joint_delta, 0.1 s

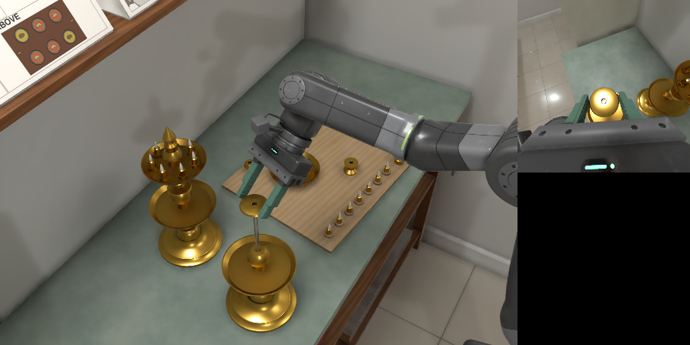R joints 17 26 63 39 80 -77, 610 -76 1141, 35 54 -77, 84 -54 0, 55. Torso joints 411. Base. Camera 346 550 1912, 26 -65 -72, -94 -34 -4

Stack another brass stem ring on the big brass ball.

R500504519503482485490 B500500500
